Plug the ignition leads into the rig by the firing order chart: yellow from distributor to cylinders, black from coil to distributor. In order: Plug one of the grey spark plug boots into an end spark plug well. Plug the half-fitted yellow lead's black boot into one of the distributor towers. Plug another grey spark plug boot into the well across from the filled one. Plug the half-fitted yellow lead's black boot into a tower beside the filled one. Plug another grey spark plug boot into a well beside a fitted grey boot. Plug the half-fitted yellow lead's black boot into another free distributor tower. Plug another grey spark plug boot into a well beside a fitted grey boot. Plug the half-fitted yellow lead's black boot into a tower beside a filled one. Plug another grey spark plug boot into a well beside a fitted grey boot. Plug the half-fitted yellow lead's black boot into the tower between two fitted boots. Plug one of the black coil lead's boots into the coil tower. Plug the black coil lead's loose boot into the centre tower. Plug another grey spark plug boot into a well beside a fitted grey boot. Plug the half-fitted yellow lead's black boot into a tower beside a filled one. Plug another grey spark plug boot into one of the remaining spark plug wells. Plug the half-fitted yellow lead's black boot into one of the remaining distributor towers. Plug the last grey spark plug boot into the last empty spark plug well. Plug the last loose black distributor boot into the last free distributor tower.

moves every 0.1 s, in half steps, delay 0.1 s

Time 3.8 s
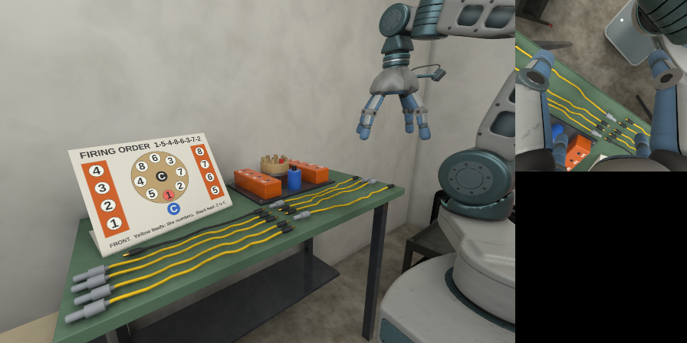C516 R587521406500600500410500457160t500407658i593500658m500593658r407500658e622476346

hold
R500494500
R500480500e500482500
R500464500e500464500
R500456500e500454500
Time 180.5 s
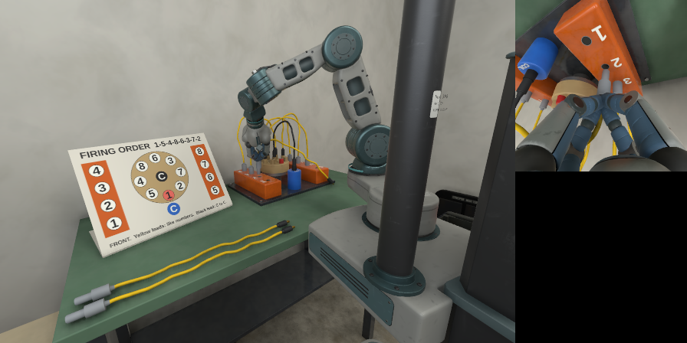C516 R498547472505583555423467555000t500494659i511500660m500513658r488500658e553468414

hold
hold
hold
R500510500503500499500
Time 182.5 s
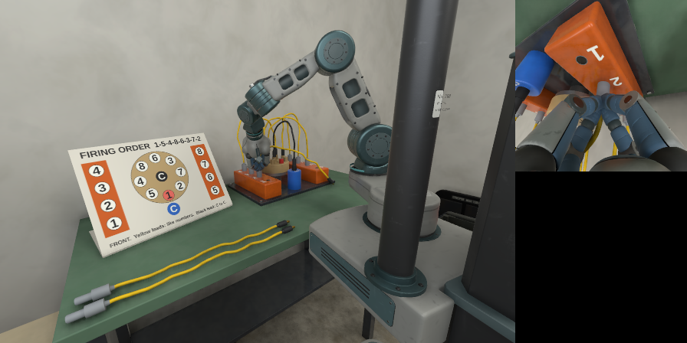C516 R498558471506584555423469556000t500494659i510500659m500512657r489500657e549470416

R502504501500500500500t500516486i473500478m500475481r525500481
R502502501t500491498i500500494m500499496r501500496
R500502500t500483500i510500498m500509500r491500500
Rt500486501m500509501r490500501
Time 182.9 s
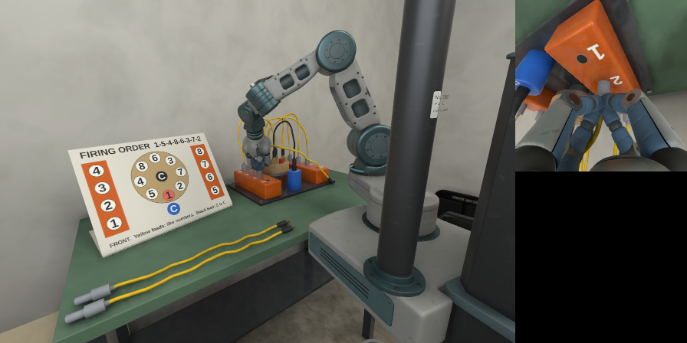C516 R498557471506583555424468556004t500491656i512500657m500514657r486500656e550470415

R500498500t500491501m500507501r492500501
R500482491i504500501m500504501r494500501
R498464475m500501500r496500501
R498452462m500499500r500500501
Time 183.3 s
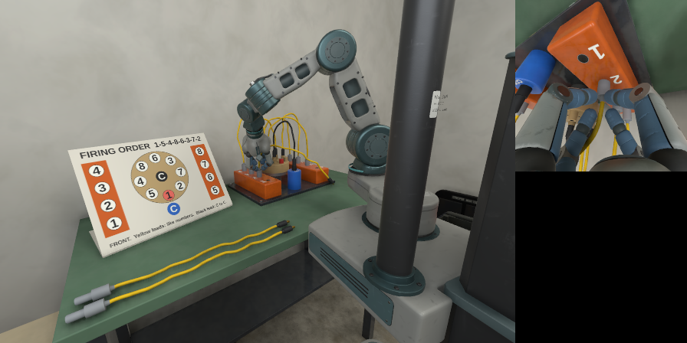C516 R498555470506584555423469556024t500479658i520500657m500522658r477500657e550470415

R505448452496496498500r502500500
R527456437486486492500
R554466426476474485500m500499500
R579476428467462481500
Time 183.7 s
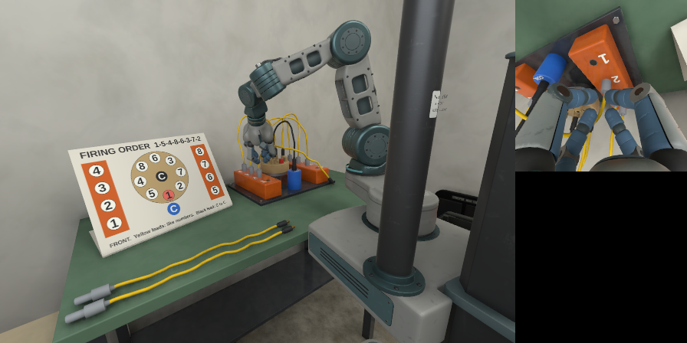C516 R501545458505587550418475552023t500479658i520500657m500521658r478500658e557466412

R599484438461452480500r501500500
R615492445460448482500
R625494449459448483500
R631498454459450488500
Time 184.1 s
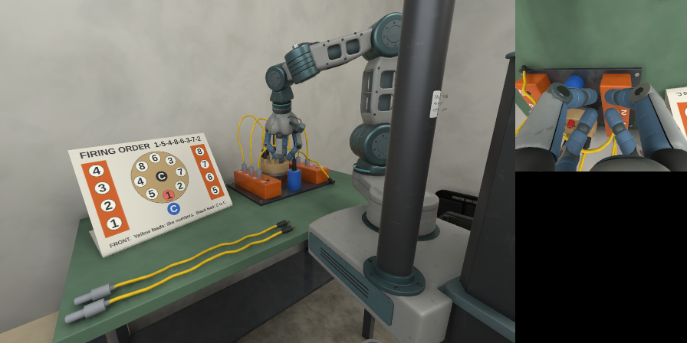C516 R522543445503596528403496525022t500479658i520500657m500521658r479500658e582463412

R631502459461452493500
R622504464467458496500
R605504467473464496500
R579506472481478498500
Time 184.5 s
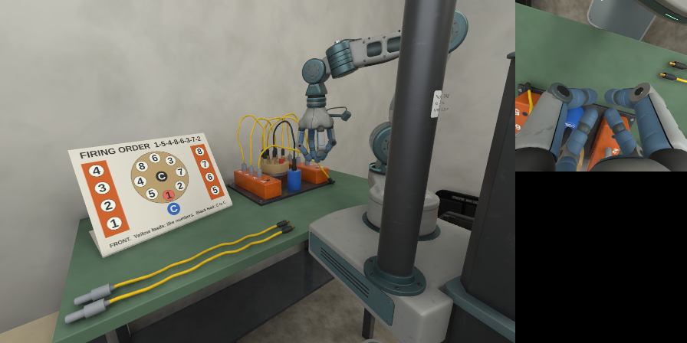C516 R548543436502600505400503492022t500479658i520500657m500521658r479500658e608466403

R557506478489490499500
R530504487
R511502496498498499500
hold
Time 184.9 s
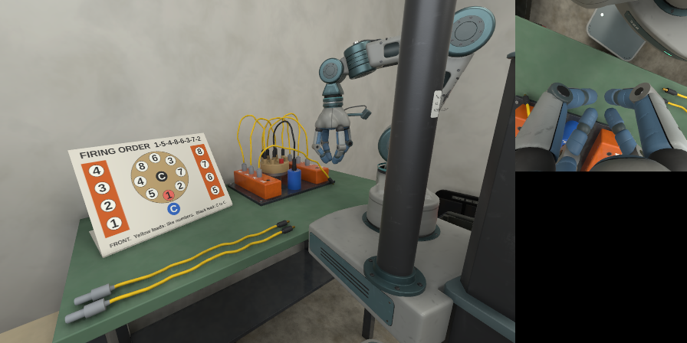C516 R558544432502600499401502484022t500479658i520500657m500521658r479500658e617467395

hold
hold
R504504520503498499500
R508510541510494498500
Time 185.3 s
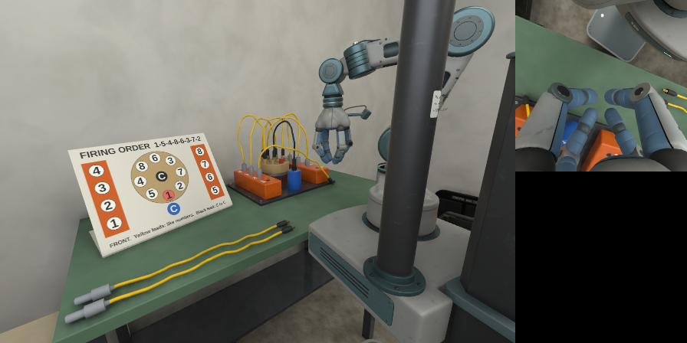C516 R558544432503600499401503484022t500479658i520500657m500521658r479500658e617467395

R515514562522486495500
R521516580533478491500
R526518598542474486500
R527520609548472482500e475484521
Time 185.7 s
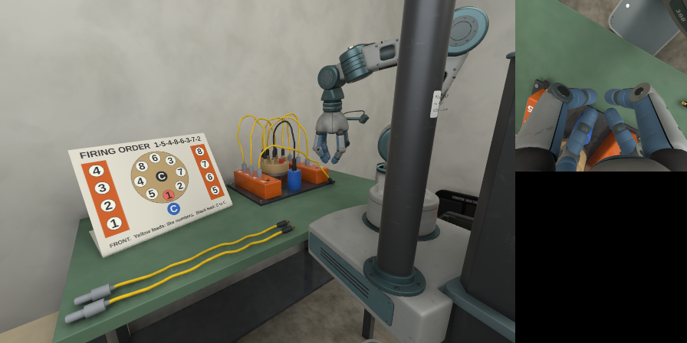C516 R562547447506599515404510473022t500479658i520500657m500521658r479500658e615467397

R521518607546474481500
R515516593538478484500
R506514573525486489500
R503510552516492494500
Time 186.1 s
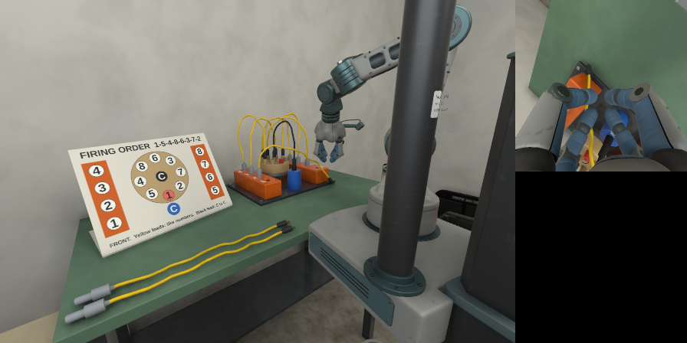C516 R566551468512590543412530463022t500479658i520500657m500521658r479500658e609464401

R501504527
R498502510
R499500502503500499500
R500500500
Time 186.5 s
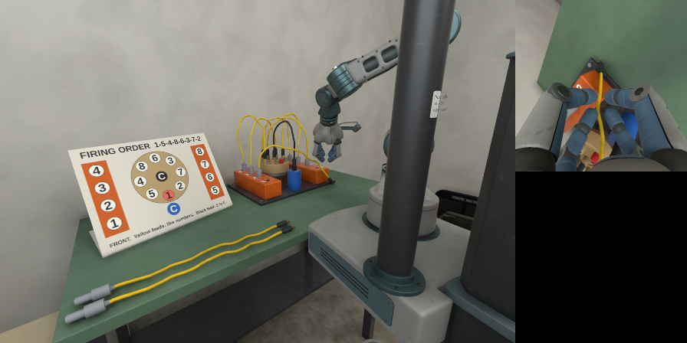C516 R566552474513587547413533463022t500479658i520500657m500521658r479500658e605464403

hold
R499504506496498498500t500498500i502500500m500502500r498500500
R500512515489496495500
R499522526484492492500
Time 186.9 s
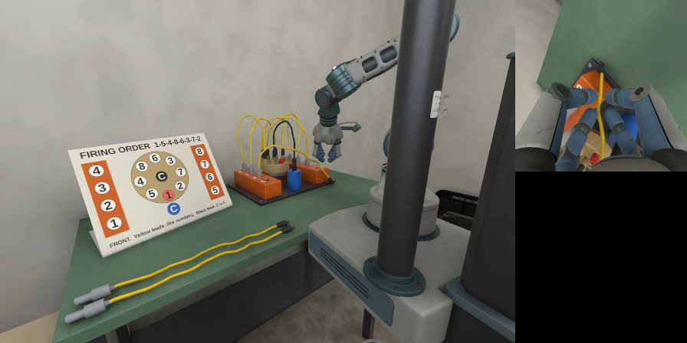C516 R566552474513588546414533461024t500478658i521500657m500521658r479500658e604464403

R498532534478490490500
R499538535479490493500
R501542531486494496500
R503540521
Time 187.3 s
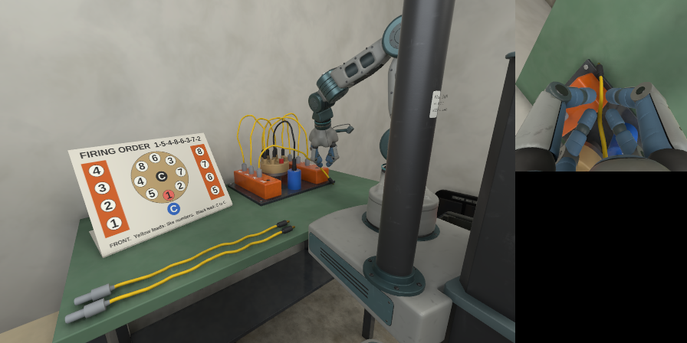C516 R566559481516593534419532451026t500477658i522500657m500522658r478500658e595464410

R502536514500498500500
R502524510t500505500i496500500m500495500r506500500
hold
R500502500t500505500i496500500m500495500r506500500
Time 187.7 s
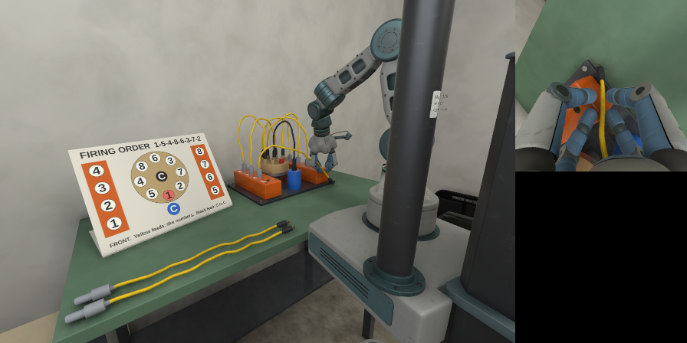C516 R566566484516593533419532450022t500479658i521500657m500521658r480500658e591465415

Rt500505500i496500500m500495500r506500500
Rt500505500i496500500m500495500r506500500
Rt500505500i496500501m500495500r506500500
Rt500506500i495500500m500494499r507500499
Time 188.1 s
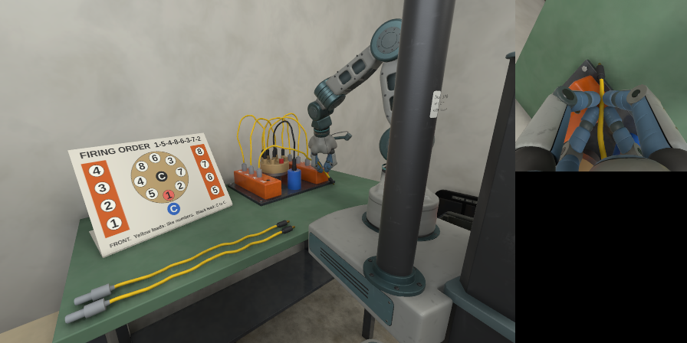C516 R566566484516593533419532450012t500486658i516500657m500516658r485500659e591465415

Rt500506500i495500500m500493499r506500499
Rt500506500i494500500m500492499r503500498
Rt500506499i494500499m500491498
Rt500507499i493500499m500496497
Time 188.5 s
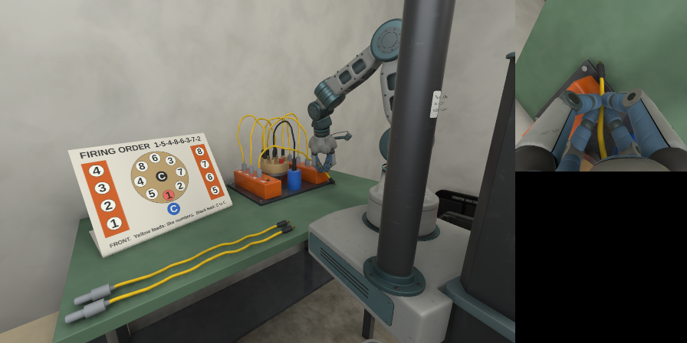C516 R566566484516593533419532450005t500491659i512500659m500515660r485500660e591465415

Rt500508499i492500499
hold
Ri490500498m500496498
Rt500513493i483500491m500484493r516500493
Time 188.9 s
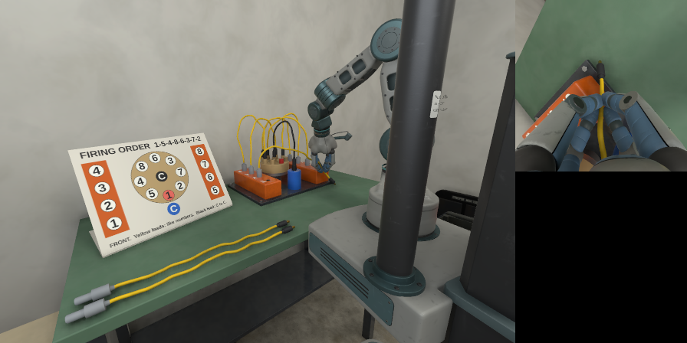C516 R566566484516593533419532450004t500492661i512500661m500516659r484500659e591465415

Rt500526483i464500474m500465478r535500478
Rt500537470i450500453m500451458r549500458
Rt500540467i448500448m500450453r551500453
hold
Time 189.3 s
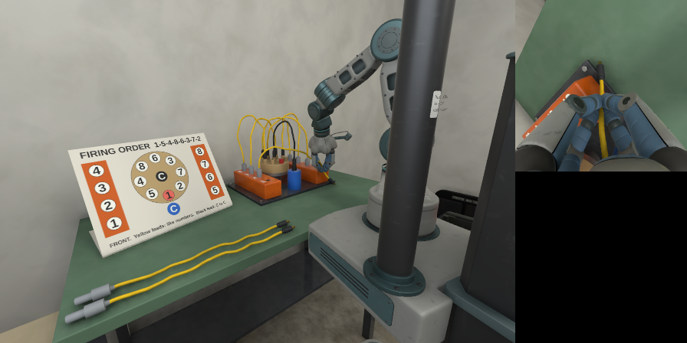C516 R566566484516593533419532450001t500493660i509500660m500512658r487500659e591465415

hold
R497490497
R492472494
R487452490499502502500
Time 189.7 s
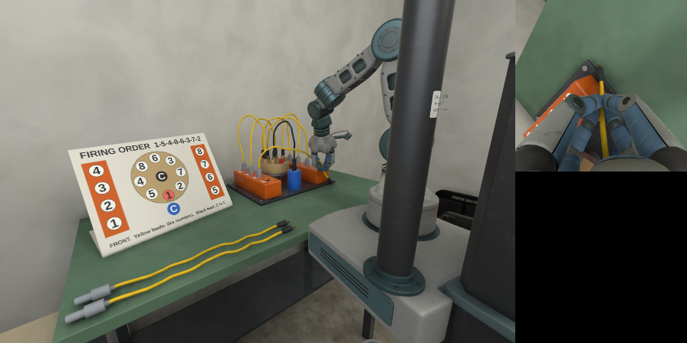C516 R566564483516593533419532450001t500493660i509500660m500512658r487500659e591465415

R486436487500504504500
R489418482503512512500
R493402477504524524500
R487394485501534536500
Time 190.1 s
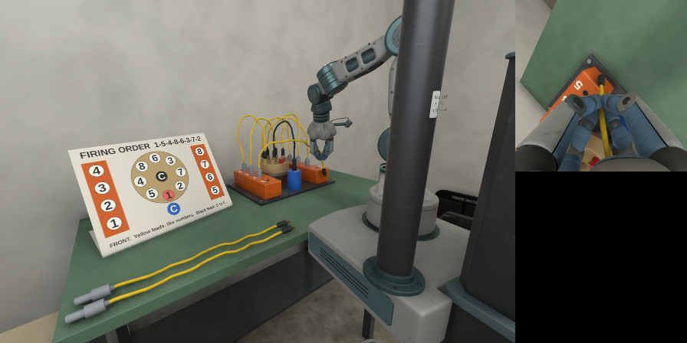C516 R564552481513593534416529454001t500493660i509500660m500512658r487500659e596464409

R475396502501540542500
R456408524498542543500e511498496
R439426547495542544500
R428452566493540543500
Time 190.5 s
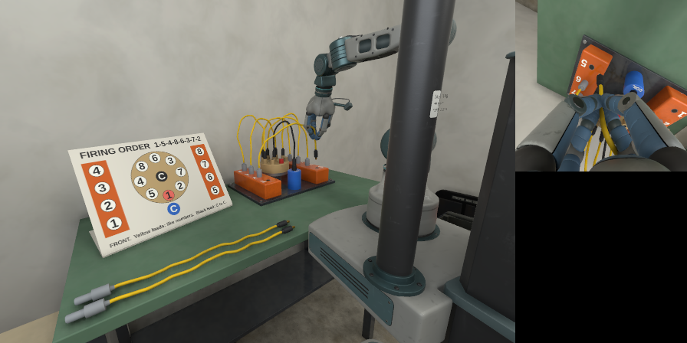C516 R556529482494594533402499483001t500493660i509500660m500512658r487500659e603463403

R417476581493540543500
R419494581492536541500
R432508572490530535500
R446514559492520527500
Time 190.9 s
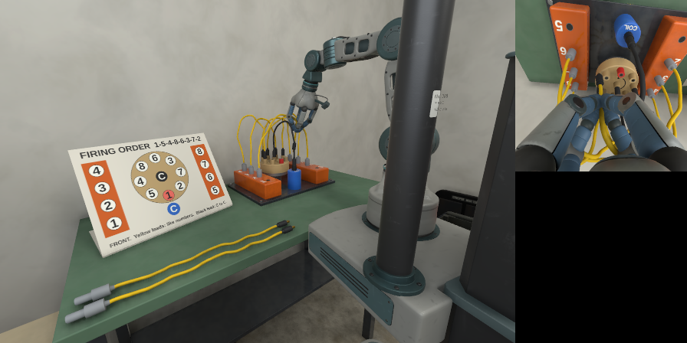C516 R539524497476592532405472511001t500493660i509500660m500512658r487500659e595464414

R459514545497512516500
R476510529500506509500
R488506512
hold
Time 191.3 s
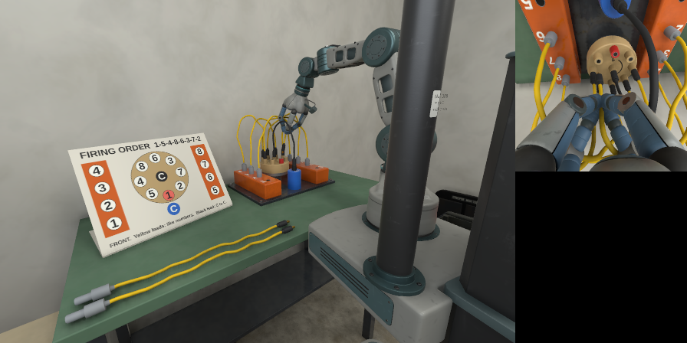C516 R532527505470590531409463519001t500493660i509500660m500512658r487500659e590466424

hold
hold
R500500500495500497500
R499498502490500493500
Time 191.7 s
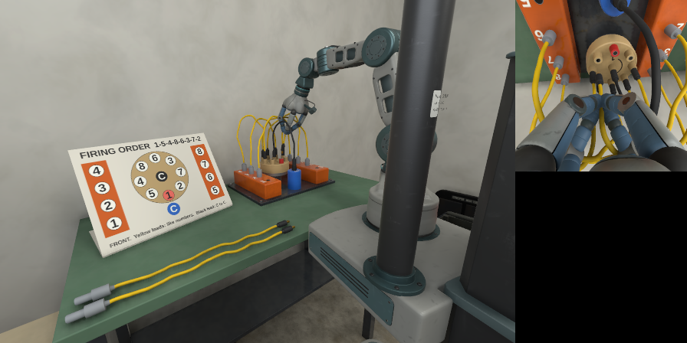C516 R531527505470590531409463519001t500493660i509500660m500512658r487500659e590466424

R497500503488500492500
R496500500486500492500
R496500498486500492500
R496502500486500492500
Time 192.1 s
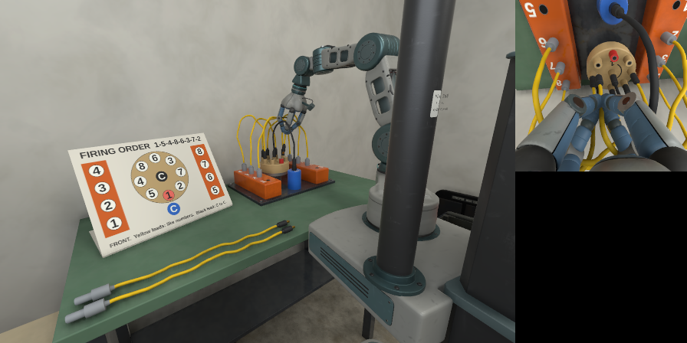C516 R531527505474594524407469522001t500493660i509500660m500512658r487500659e586468429

R497502501488500492500
R499502502490500493500
R499502502494500495500
hold
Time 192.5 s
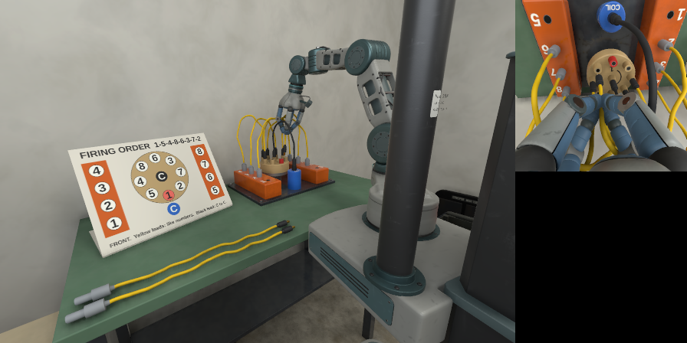C516 R531527505480597515406477524001t500493660i509500660m500512658r487500659e582470435

hold
hold
R498502499495500497500
R496504498492500494500
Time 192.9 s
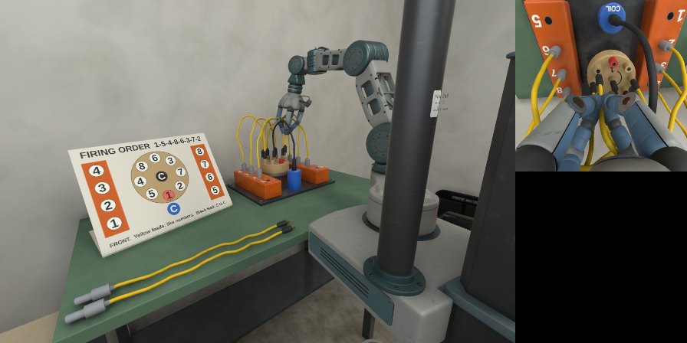C516 R531527505481597514405478524001t500493660i509500660m500512658r487500659e581470436

hold
R500502500
hold
hold
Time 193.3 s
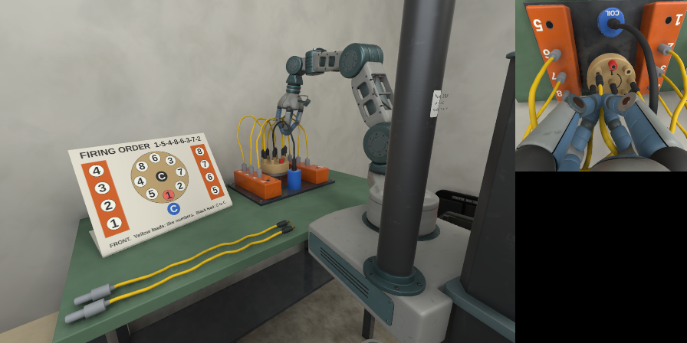C516 R531528505484598511405481525001t500493660i509500660m500512658r487500659e579472438

hold
hold
R500508500
R500516500
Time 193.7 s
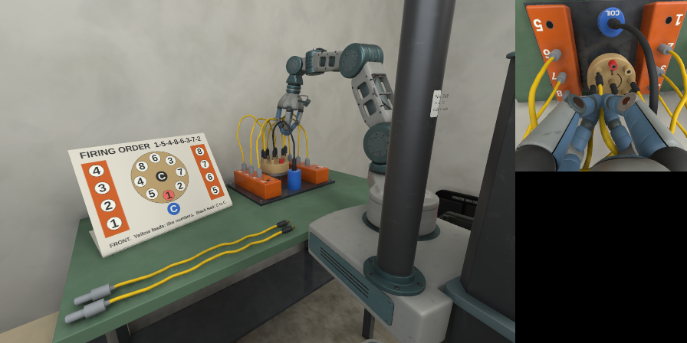C516 R531528505484598511405481525001t500493660i509500660m500512658r487500659e579472438

R500518500
R500516500
R500512500
hold
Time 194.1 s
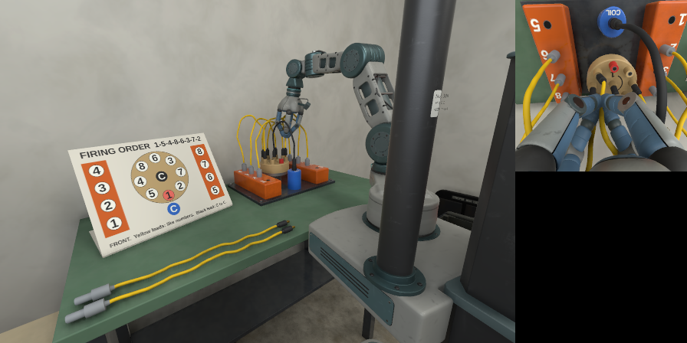C516 R530531505483598511405481525001t500493660i509500660m500512658r487500659e579472438

hold
hold
hold
hold
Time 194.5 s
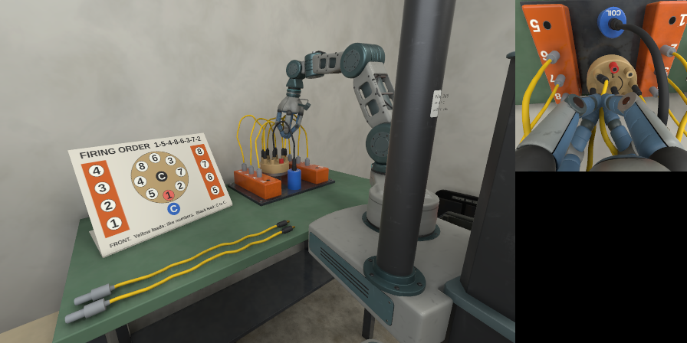C516 R531531505483598511405481525001t500493660i509500660m500512658r487500659e579472438

hold
hold
hold
hold
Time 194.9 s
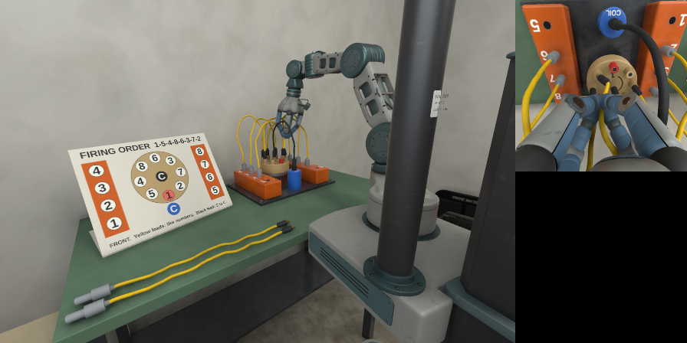C516 R531531505483598511405481525000t500493660i509500660m500511658r487500658e579472438

hold
hold
hold
hold
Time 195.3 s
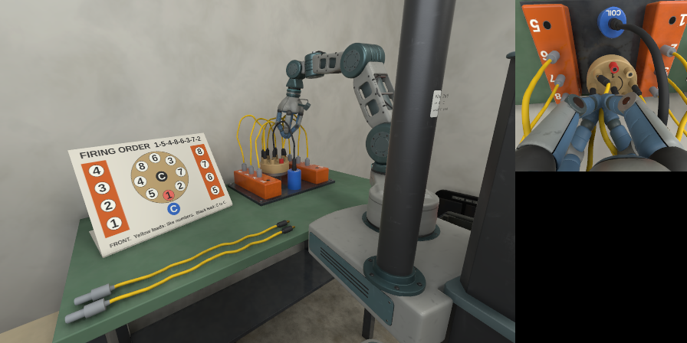C516 R531531505483598511405481525000t500493660i509500660m500511658r487500658e579472438

hold
hold
hold
Rm500453455
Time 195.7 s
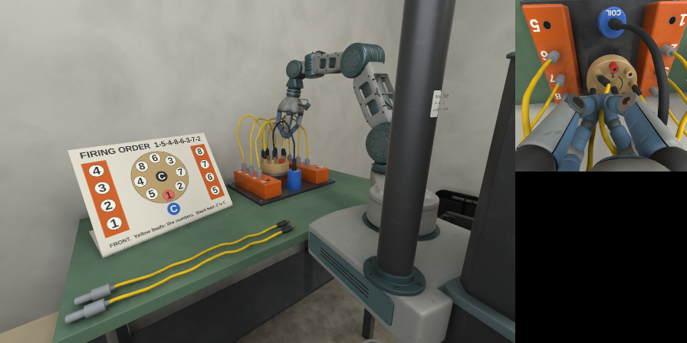C516 R531531505483598511405481525000t500493660i509500660m500511658r487500658e579472438

R499496502
R500484500
R500474500
R502470501
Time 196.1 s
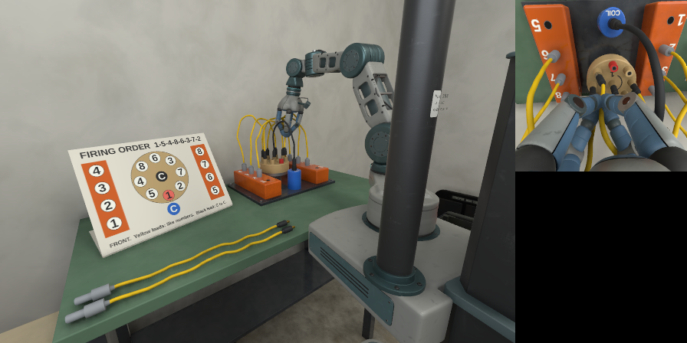C516 R531529505484598511405481525000t500493660i509500660m500511658r487500658e579472438

R500476500
R500488500
hold
hold
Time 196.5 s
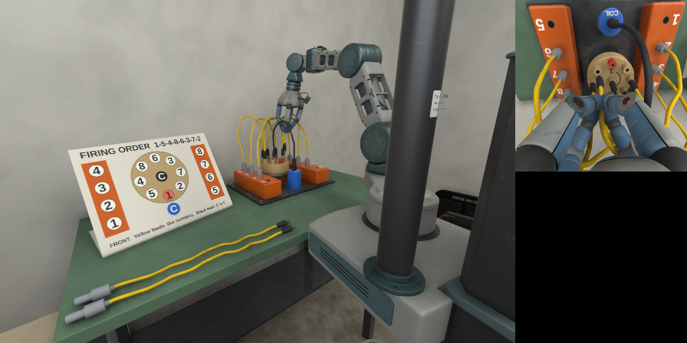C516 R531525505484598511405481525000t500493660i509500660m500511658r487500658e578471439

R500500500
hold
R500500500
R500504500497500497500
R499508502495502496500
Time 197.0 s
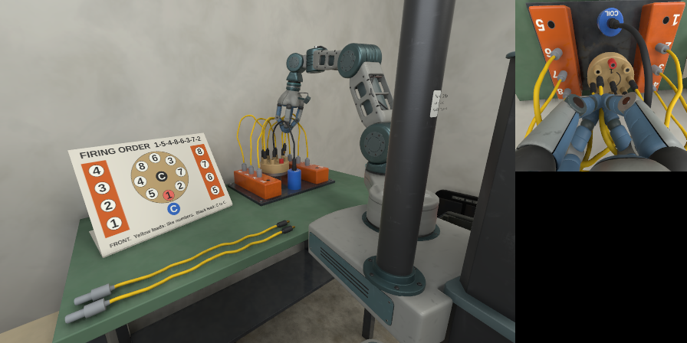C516 R531525505484598511405482525000t500493660i509500660m500511658r487500658e578471439

R496510505494502495500
R498508504494500495500
hold
hold
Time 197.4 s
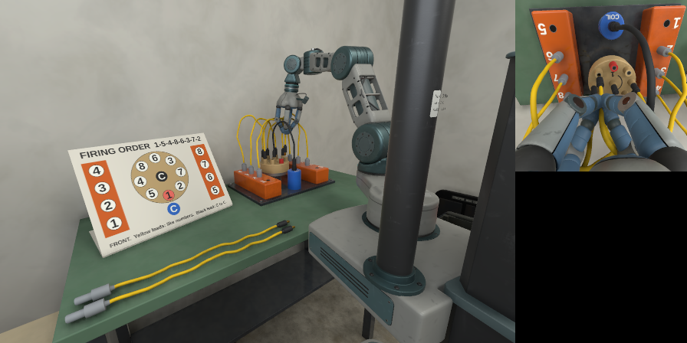C516 R530527506488599507404486526000t500493660i509500660m500511658r487500658e573472442

R503500499
hold
hold
hold
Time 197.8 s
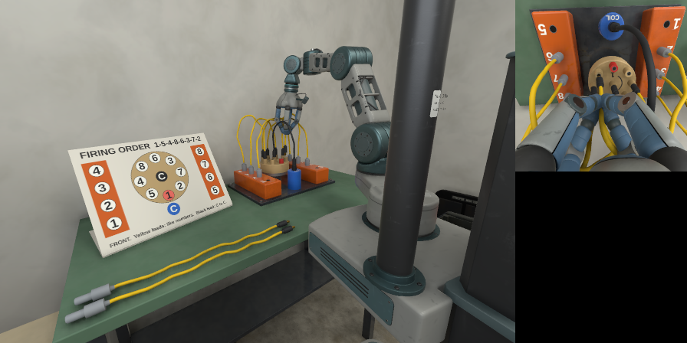C516 R530527505488599507404486526000t500493660i509500660m500511658r487500658e573472443

R500510500
R500518500499500497500
R502520501e516518508
R498518499500500500500e516518508
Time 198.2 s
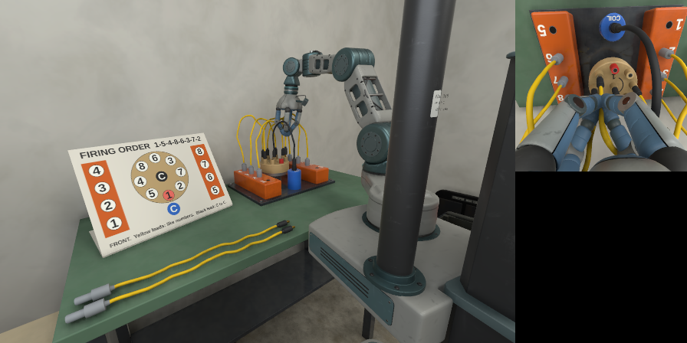C516 R531530505489599506404488526000t500493660i509500660m500511658r487500658e575473443

R498514499
hold
hold
hold
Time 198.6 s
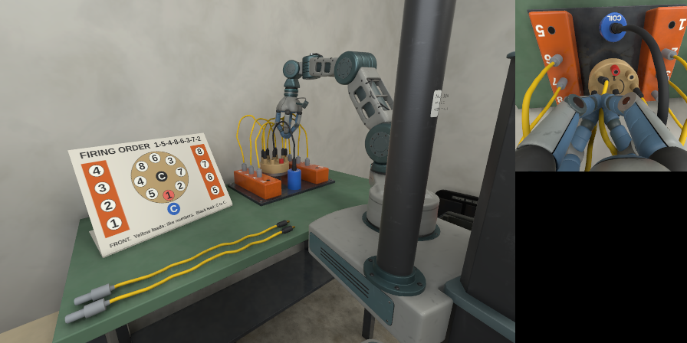C516 R530532505489599506404487526000t500493660i509500660m500511658r487500658e577476444

hold
hold
hold
hold
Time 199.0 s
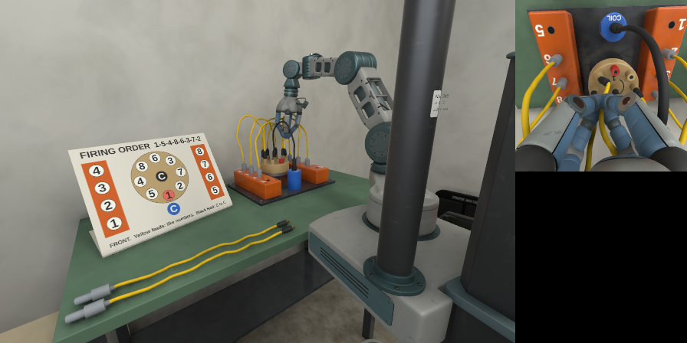C516 R530532505489599506404487526000t500493660i509500660m500511658r487500658e577476444

hold
hold
hold
hold
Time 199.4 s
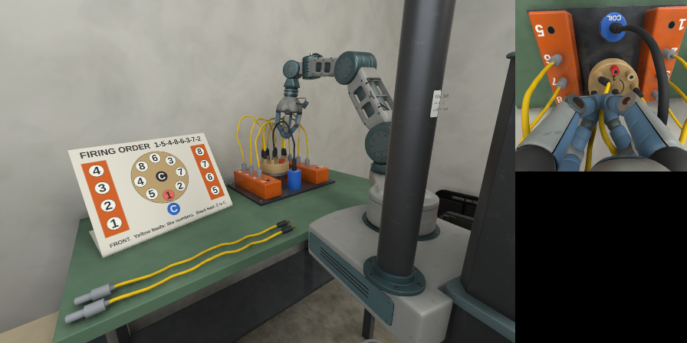C516 R530532505489599506404487526000t500493660i509500660m500511658r487500658e577476444

hold
hold
hold
hold
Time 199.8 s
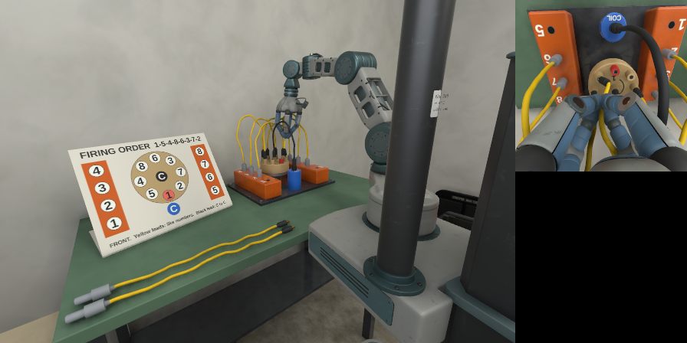C516 R530532505489599506404487526000t500493660i509500660m500511658r487500658e577476444

hold
hold
R499488502
R499476502
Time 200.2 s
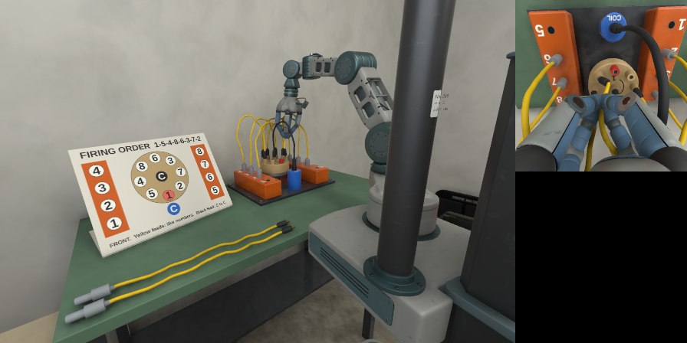C516 R531531505488599506404487526000t500493660i509500660m500511658r487500658e577476444

R497476501
R500480500e462486496
R503482499e452492500
R502488496e461498500
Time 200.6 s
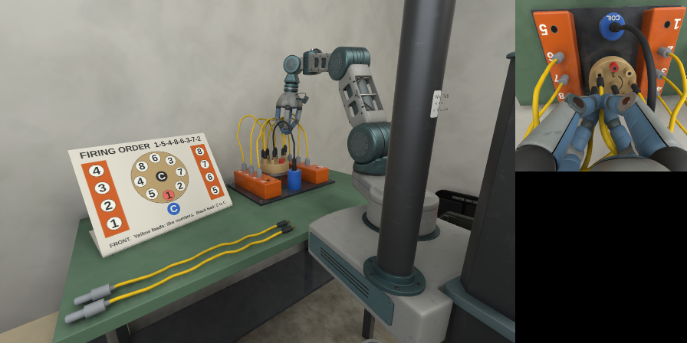C516 R531526506488599507404487526000t500493660i509500660m500511658r487500658e571472443

Re480500500
hold
hold
hold
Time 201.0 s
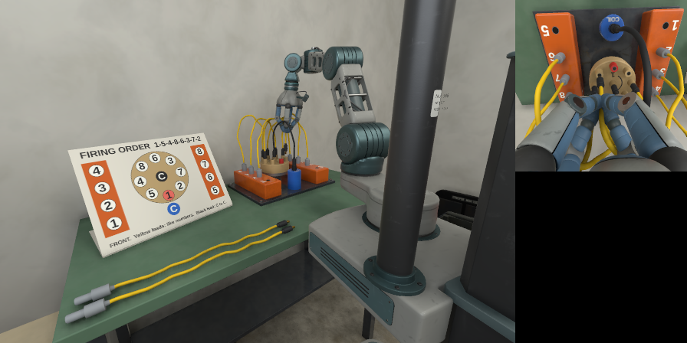C516 R531525505489599507404487525000t500493660i509500660m500511658r487500658e566472443

hold
hold
R497506501
R495510502498500499500
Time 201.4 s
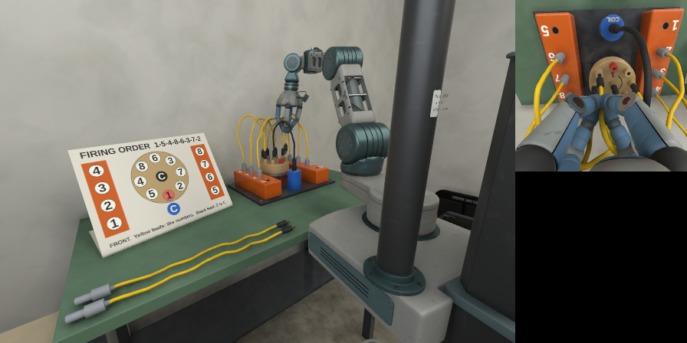C516 R531526505489599506404487526000t500493660i509500660m500511658r487500658e566472443

R497510503
hold
hold
hold
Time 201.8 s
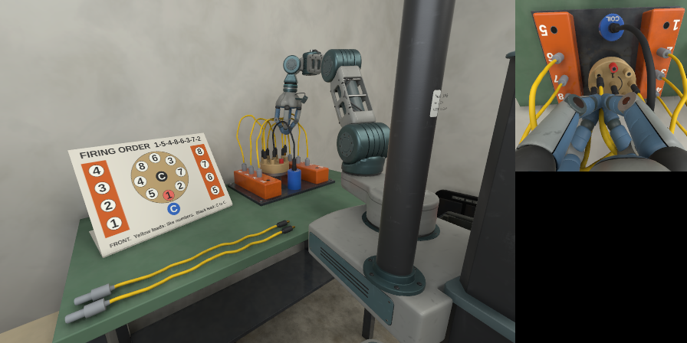C516 R530527506489599505404488525000t500493660i509500660m500511658r487500658e566473445

R501506503503502503500e526520530
R503512499505502504500e547538546
R508518497503500503500e541536536
R503518495e523524517
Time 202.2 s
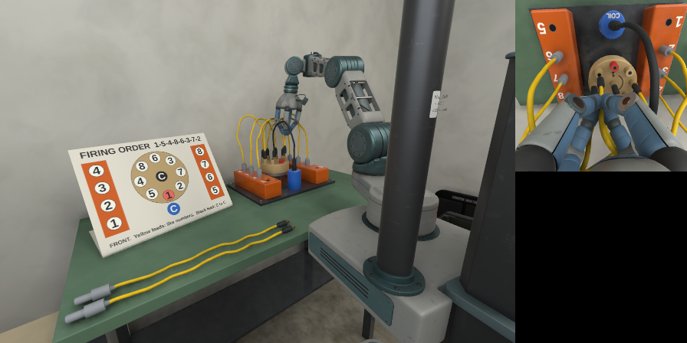C516 R531529506488599508404486526000t500493660i509500660m500511658r487500658e571477450

R497516497e513518510
R500518500e512516508
R502512501
hold
